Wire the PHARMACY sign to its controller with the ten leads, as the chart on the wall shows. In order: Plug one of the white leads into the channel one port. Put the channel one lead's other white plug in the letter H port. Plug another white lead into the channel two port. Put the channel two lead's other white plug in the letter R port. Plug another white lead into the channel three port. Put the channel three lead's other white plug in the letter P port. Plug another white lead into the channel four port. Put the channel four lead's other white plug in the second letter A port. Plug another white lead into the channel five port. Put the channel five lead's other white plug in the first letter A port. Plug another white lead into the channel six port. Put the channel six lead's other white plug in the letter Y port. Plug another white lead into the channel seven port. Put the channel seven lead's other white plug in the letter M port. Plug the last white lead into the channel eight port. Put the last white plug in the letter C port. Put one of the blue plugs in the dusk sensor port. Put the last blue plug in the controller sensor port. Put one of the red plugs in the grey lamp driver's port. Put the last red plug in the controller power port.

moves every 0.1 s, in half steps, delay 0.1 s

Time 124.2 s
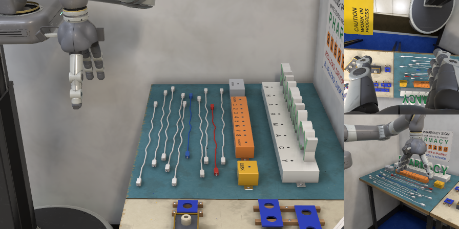C526 R436637580500600500505500600152t500408676i530590678m500590678r470590678e470598668

hold
Ri500503499r500503499
Ri500513494r500513494
Ri500520490r500520490
Ri500528483r500528483
Ri500521485r500521485
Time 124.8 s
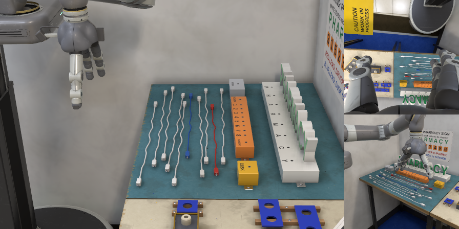C526 R436637580500600500505500600152t500408676i530606671m500590678r470606671e470598668

Ri500511491r500511491
Ri500505496r500505496
hold
Rt500501500i500507494m500499500r500507494
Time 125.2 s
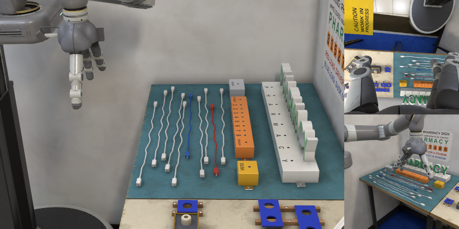C526 R436637580500600500505500600152t500407676i530619662m500590678r470619662e470598668

R500494500t500509500m500491500
R500488500t500512500m500488500
R500488500t500511499m500489499
Rt500509499m500490499
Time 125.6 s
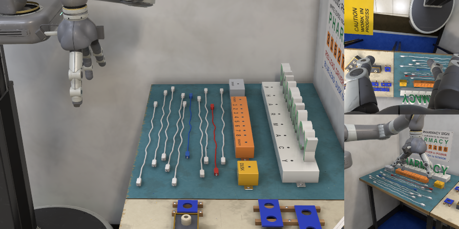C526 R436635580500600500505500600139t500417677i530625657m500579679r470625657e470596668

Rt500507500m500489500
Rt500507500m500488500
Rt500507500m500488500
Rt500507500m500488500
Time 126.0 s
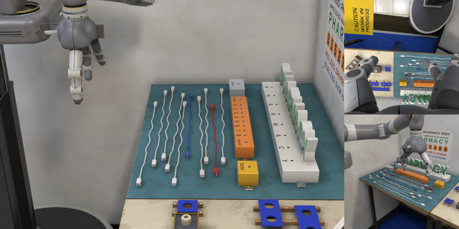C526 R436635580500600500505500600117t500426676i530625657m500566678r470625657e470596668

Rt500508500m500488500
Rt500508499m500488500
R497502500502498499500t500509499m500488497
R494504499t500509500m500488492
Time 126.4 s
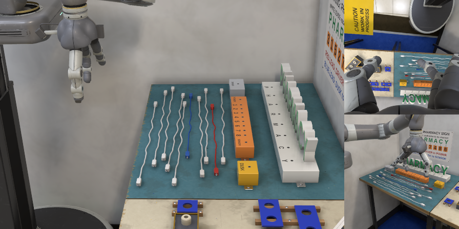C526 R436635580500600500504500600093t500435676i530625657m500551678r470625657e470596668

R494504499502496496500t500509500m500487486
R494506499502494496500t500510500m500488485
R493506498502494496500t500510500m500489490
R493508498503494495500t500510497m500490496e500476490
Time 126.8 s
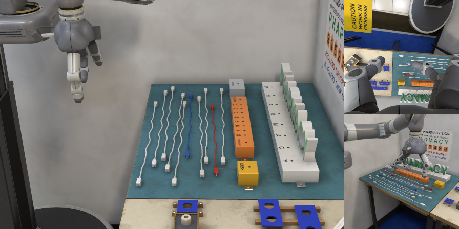C526 R435636580502600502501498600066t500445676i530625657m500534662r470625657e470594667

R493508498505492493500t500512490m500489499e501468492
R492510499505490493500t500512486m500495500e499472486
R493512501504490492500t500512485m500495500e500474490
R493512501504490492500t500511490m500497500e497468487
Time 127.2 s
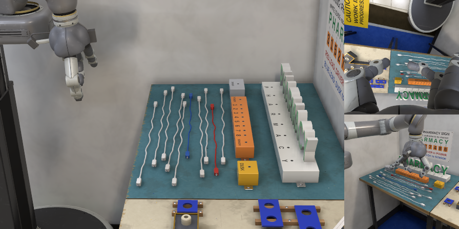C526 R433639580507600506494495600041t500460665i530625657m500524660r470625657e470588664

R493512501503488490500t500508495e497470487
R491516502503486490500t500506499e495466484
R494516502504486489500t500505501e495462484
R497516502503486488500t500507501e492462481
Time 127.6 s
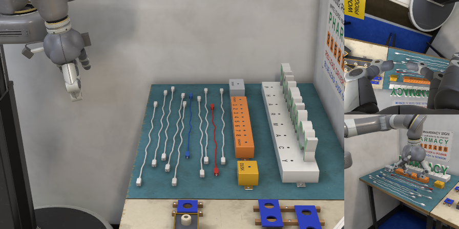C526 R432642580514598509483493598028t500470657i530625657m500521660r470625657e469581661

R500514503502484486500t500504499i500499501m500495498r500499501e492458483
R501516504502482486500t500501500i500499500m500499500r500499500e490458480
R502516506500482484500t500502499m500497499e488454481
R508516507499482483500t500506498i500497502m500492496r500497502e484450480
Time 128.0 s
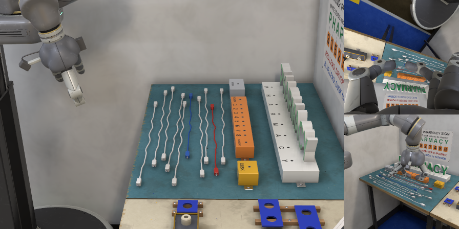C526 R432645581524596514470494595021t500474658i530622659m500519659r470622659e467572656

R509514508499480483500t500502501i500503497m500502501r500503497e481452476
R512512509498478481500t500501501i500503497r500503497e481450479
R515512509495480481500i500503497r500503497e477450477
R519512508494480479500e476444483
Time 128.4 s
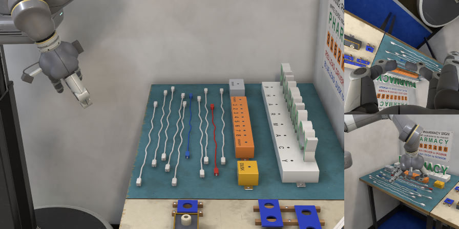C526 R435649583535592517454501589019t500477658i530618663m500519660r470618663e463561651

R520510510492478481500e471444480
R522506508491478479500i500506495r500506495e468444479
R521506507488478479500e464444477
R518506506485478481500e459442477
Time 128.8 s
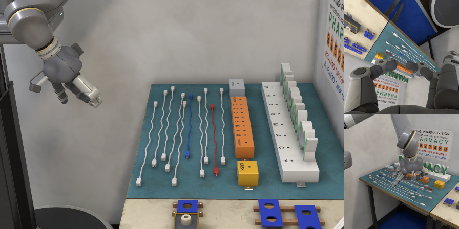C526 R440651585547587518441515580020t500477658i530616664m500520660r470616664e457548647

R512504503484478482500i500505496r500505496e455442475
R507504499482480484500i500505496r500505496e451444473
R499506493479480489500i500505496r500505496e445442472
R491506489475480491500i500504496r500504496e436442471
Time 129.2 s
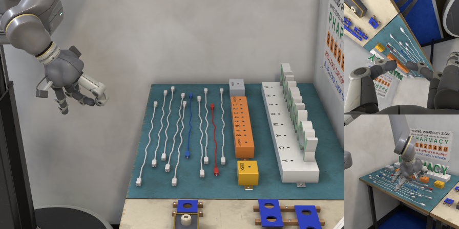C526 R442652585555582516432533566021t500477658i530622660m500520660r470622660e447536641

R483506485472482494500e432444472
R474506480470482498500i500503497r500503497e429448475
R469504476470484504500e427450479
R467502475469486506500e428452486
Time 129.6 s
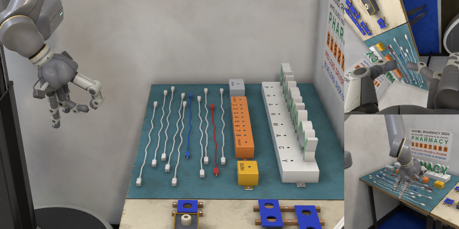C526 R438654581556582506425548546021t500477658i530622660m500520660r470622660e432524634

R465498472469486506500i500504496r500504496e429456490
R464494470469486509500e428458496
R464488470469486512500e428458503
R465484469468488515500r500503498e432460510
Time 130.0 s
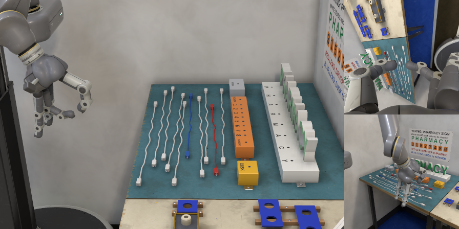C526 R430654574552585492418552524021t500477658i530622659m500520660r470622659e415514631

R468484469470488516500e437466514
R475486469471490518500e444470513
R485488471474492518500e452476513
R495492478478492517500e462482510
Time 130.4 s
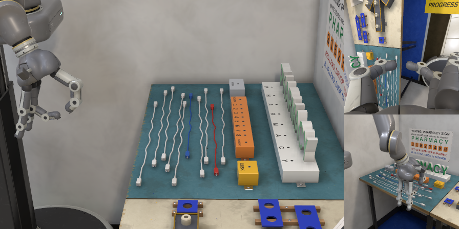C526 R424650566543587477411545505021t500477658i530622659m500521660r470624657e401506633

R509498485482494516500e472488507
R522502493487498516500e481494502
R531508501493500513500e488498497
R539510507496500511500e492502493
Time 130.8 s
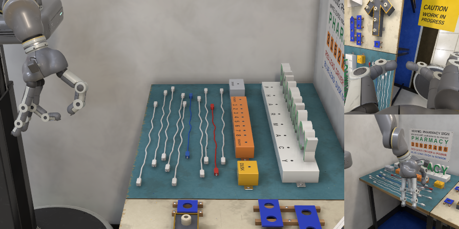C526 R426650563533589468406534497021t500477658i530622660m500521660r470625657e394503634

R542512515497502510500e495504491
R542512521499502511500e495504491
R539510527501500512500e495504491
R538506531503500510500e495504491
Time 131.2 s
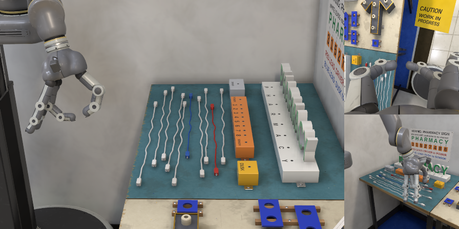C526 R435653567525591466403525497021t500477658i530622660m500521660r470625657e393504632

R536504533503500508500e497504492
R535504538505500509500
R532502541505500509500
R531498542506498508500e491504492
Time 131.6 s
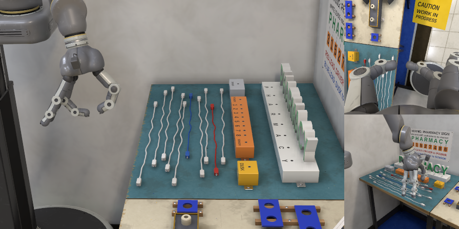C526 R443654575518593469402518498021t500477658i530622660m500521660r470625657e392505631

R528496545507496509500e484506487
R523494543507496509500e489504489
R523492545509498508500e491504492
R522490547509498508500e491504492
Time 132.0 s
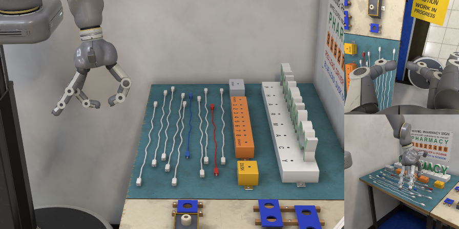C526 R449653585512596474401512496021t500477658i530622660m500521660r470625657e391505629

R519490546509496508500e491504492
R518488545509494508500e491504492
R515488544509496508500e491504492
R513488543508496507500e493504491
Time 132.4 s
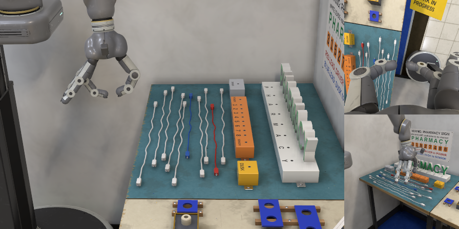C526 R453650595507598481400506494021t500477658i530622660m500521660r470625657e389506628

R509486541509496505500e493504491
R508486539511498507500e494504492
R507486535511498507500e495506491
R507486535511498507500e494506489
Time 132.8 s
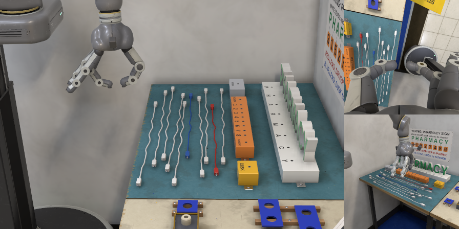C526 R455647604502599487400501492021t500477658i530622660m500521660r470625657e387506627

R505486532509500505500e494506489
R504488528509500505500e495506491
R503490526509498505500e497506492
R503490523508498504500e497506492
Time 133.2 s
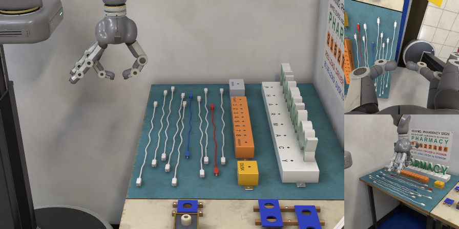C526 R456644611498600494400497492021t500477658i530622660m500521660r470625657e386507626

R502490519505500503500e497504492
R502492516505500503500
R501494512504500502500
R502496509503500500500
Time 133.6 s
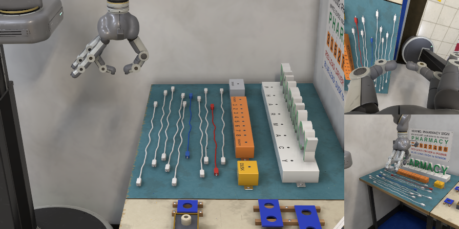C526 R456642615495600498401495491021t500477658i530622660m500521660r470625657e386508624

R499498506503500500500
hold
hold
hold
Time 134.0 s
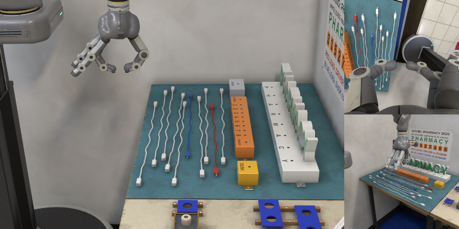C526 R456642617495600499401495491021t500477658i530622660m500521660r470625657e385508624

hold
R500504500e499508498
R500518500e499522498
R500534500e502536499
R500546500e505544496
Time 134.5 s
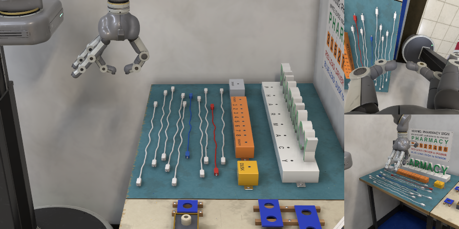C526 R456643617495600500401495491021t500477658i530622660m500521660r470625657e385510624

R500552500e506546495
R500548500e503544498
R500540500e500540500
R500534500e498538501
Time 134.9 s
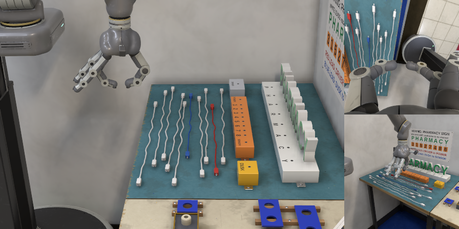C526 R456655617495600500401495491021t500477658i530622660m500521660r470625657e386520623

R500536500e500538503
R500534500e498538504
R500522500e495530507
hold
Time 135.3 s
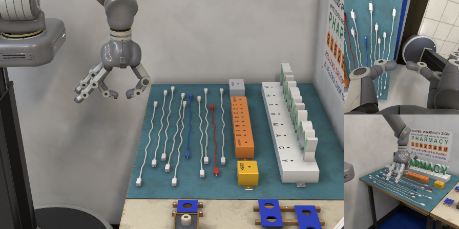C526 R456663617495600500401495491021t500477658i530622660m500521660r470625657e386528623

hold
hold
hold
hold
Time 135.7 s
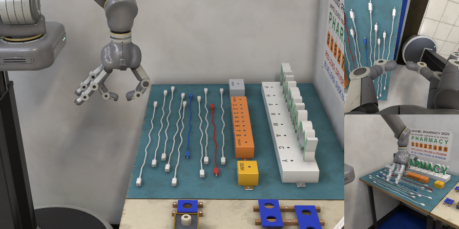C526 R456663616495600500401495491021t500477658i530622660m500521660r470625657e385530624

B503500497
B514500488
B529499474
B541499463
